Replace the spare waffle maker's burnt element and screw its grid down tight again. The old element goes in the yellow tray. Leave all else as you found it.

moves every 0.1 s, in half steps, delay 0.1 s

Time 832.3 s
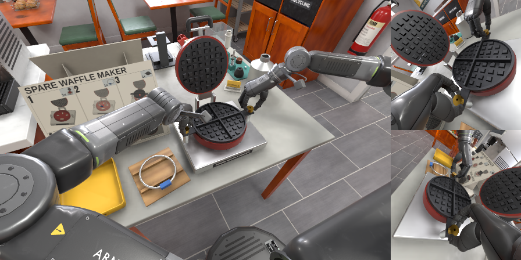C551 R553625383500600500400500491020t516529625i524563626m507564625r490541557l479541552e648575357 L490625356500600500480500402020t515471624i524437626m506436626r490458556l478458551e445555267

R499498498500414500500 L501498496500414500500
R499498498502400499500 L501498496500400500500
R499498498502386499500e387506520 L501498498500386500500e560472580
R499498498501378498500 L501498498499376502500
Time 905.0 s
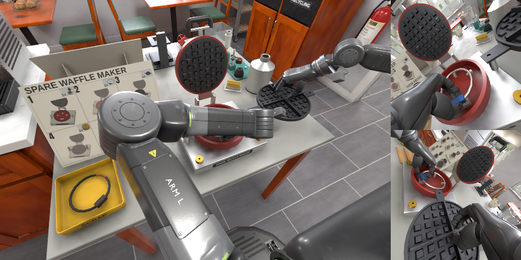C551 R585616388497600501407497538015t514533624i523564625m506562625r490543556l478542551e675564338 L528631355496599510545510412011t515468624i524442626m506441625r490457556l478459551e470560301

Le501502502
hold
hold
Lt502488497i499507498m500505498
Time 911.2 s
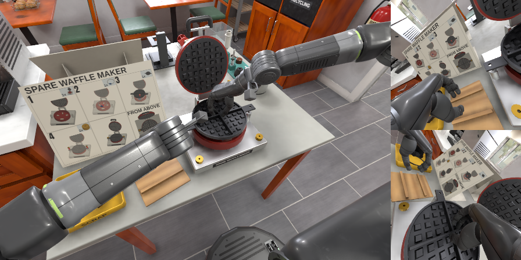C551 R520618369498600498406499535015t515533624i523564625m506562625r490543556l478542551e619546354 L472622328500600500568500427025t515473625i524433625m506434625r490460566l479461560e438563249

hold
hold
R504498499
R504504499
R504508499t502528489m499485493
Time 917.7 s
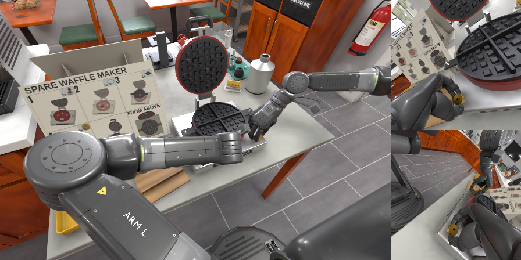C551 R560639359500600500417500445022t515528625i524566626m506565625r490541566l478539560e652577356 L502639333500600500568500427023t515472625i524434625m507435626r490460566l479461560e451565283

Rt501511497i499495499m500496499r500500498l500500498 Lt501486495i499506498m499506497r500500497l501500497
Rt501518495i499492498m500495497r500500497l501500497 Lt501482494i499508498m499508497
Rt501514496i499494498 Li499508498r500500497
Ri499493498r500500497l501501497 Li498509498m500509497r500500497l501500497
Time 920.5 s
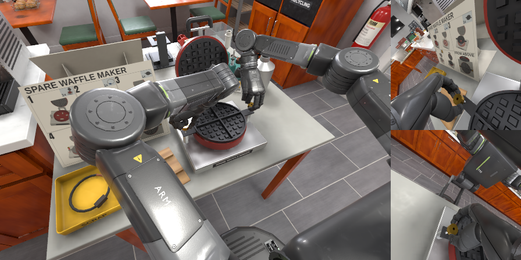C551 R553620383500600499523499403019t515530624i525566625m505562625r490543556l478542551e603570360 L490620355500600500600500493020t515470624i523434626m506436625r490458556l478459551e466554295

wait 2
R501502498 L501502498
R498508499 L501508498
R499512498 L501512498
R501510498 L501512498
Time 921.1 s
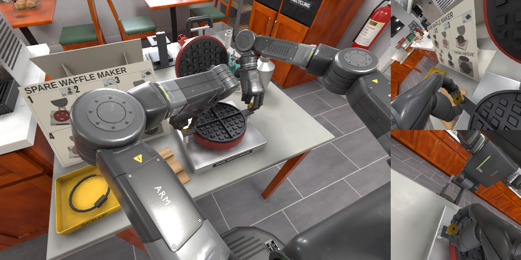C551 R552621383500600500522500403019t515530624i525566625m505562625r490543556l478542551e603571360 L490621355500600500600500493020t515470624i523434626m506436625r490458556l478459551e466554295

R502506499
hold
hold
hold
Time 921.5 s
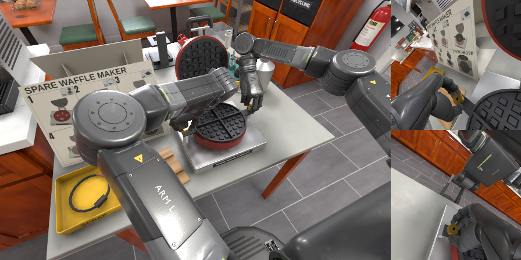C551 R552623383500600500522499403019t515530624i525566625m505562625r490543556l478542551e603572361 L490623355500600500600500493020t515470624i523434626m506436625r490458556l478459551e466555296

R501502496 L501502498
R501506496500506500500 L501506498500506500500t500485496r500499499l500499500
R502506499502544501500 L501506498500544500500
R502502501502586501500e572502511 L499502498500586500500
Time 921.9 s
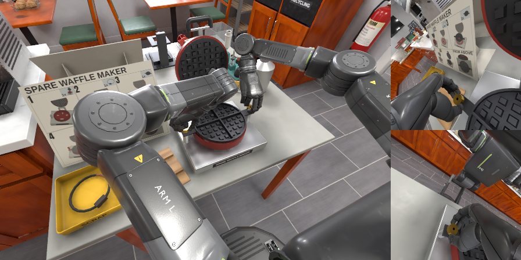C551 R552624383500600500521500402019t515530624i525566625m505562625r490543556l478542551e603572361 L490624355500600500600500492020t515470624i523434626m506436625r490458556l478459551e466556296

R504500501500614500500i497489497 L499500496500614500500
R504498501499620502500e617492502 L499500496500620500500e429508415
R504500501499620502500 L499500496501620498500
R504500499499618502500e619478482 L499500496501618498500e439524411
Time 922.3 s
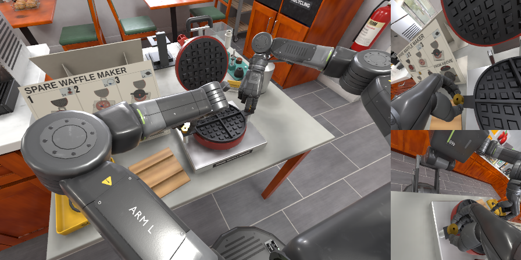C551 R553624383501600500456500410018t514530624i524565625m505562625r490543556l478542551e621572362 L490624355500600499573500432020t515470624i523435625m506436625r490457556l478458551e454556283

R504498499499610502500 L499500496501610498500
R505498497501602502500 L499500496501600498500
R505500497502594501500e565464474 L499500496501592498500e478516459
R503500497500586500500 L499500496502584499500
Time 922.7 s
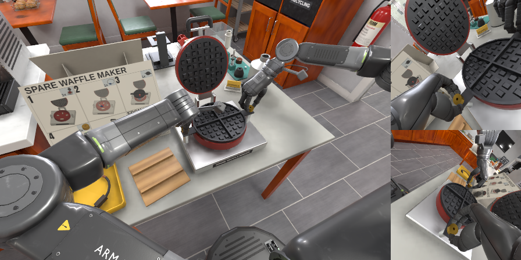C551 R553624384500600500407500464018t514530624i524566625m505562625r490543556l478542551e642567358 L490624355500600499507499400020t515470624i523434626m506436625r490457556l478458551e444561269

R503498497499582502500e526442474 L499500498502582499500
R503498497501576502500t504517495m501494498 L499500498501578498500e488558505
R503498497502568501500 L501500498500570500500e492572516
R503500497500564500500 L499500498498564499500
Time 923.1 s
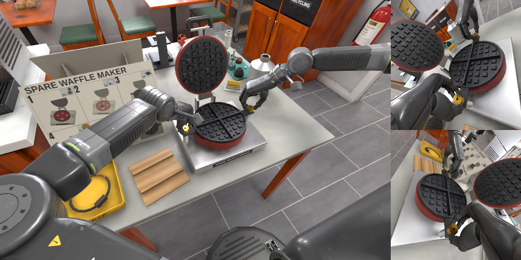C551 R554624384500600500402500520018t514530624i524566625m505562625r490543556l478542551e648556353 L489624355499600500452500412020t514470624i523434626m506436625r490457556l478458551e441566266

R502498494500564500500e472442482 L499500498498564499500
R502500492499568498500e479472494 L501500498498566499500
R502500492499572498500e479504509 L501500498500572500500i499510497
R500500494500576500500e480524520 L501500498500576500500
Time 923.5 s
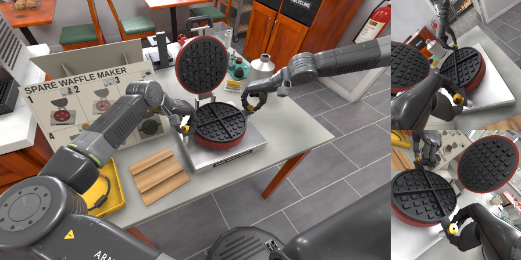C551 R554624383500600500420500560019t514531624i524566626m506563625r490543556l478542551e644545349 L489624356500600500419500441020t514470624i523434626m506436625r490457556l478458551e442576271

R500500494500586500500e466530526 L499500498500586500500
R500500494500602500500 L501500498500600500500
R498500493501614498500 L501500498499612502500
R498500493501618498500e383484511 L500500500499618502500
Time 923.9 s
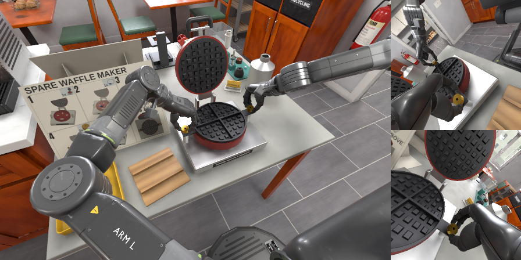C551 R554624383499600500467500594019t514531624i524566626m506563625r490543556l478542551e638549353 L489624356500600501400500495020t514470624i524435625m506436625r490457556l478458551e449579283

R498498493501616498500 L500500500498616501500t503485495
R497498495501612498500e390498502 L501500498498612501500e587482577
R495498495499596498500 L501500498499594502500e573464559
R497498495498558499500 L501498498499558502500
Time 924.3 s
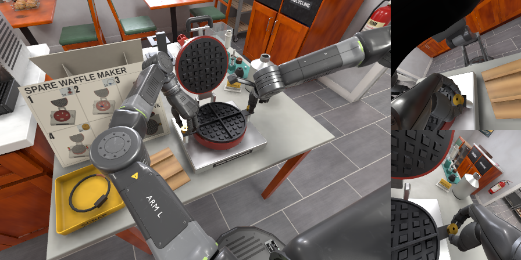C551 R554624382500600501542500591019t514530624i524566625m506562625r490543556l478542551e617547354 L490624356501600500426501567020t514470624i524435625m506436625r490457556l478458551e464579300

hold
R499498496500504500500
hold
Rt505517495
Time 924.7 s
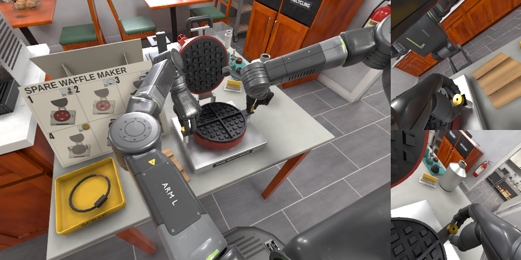C551 R554624382500600500564500577019t514530624i524566626m506562625r490543556l478542551e611547354 L490624356501600500445501584020t515471624i524435625m506436625r490457556l478458551e470576304

Rt504515496i498490497 Lt501485496i499507498m500506497
Rt502507499i499495499m500497499 Lt500493499i500503499m500503499
R499498498500498500500t499500500i500499500m500501500 Lt500501500i500499500m500499500
R499498498500492500500t499499500i500501500 L499498498502492501500
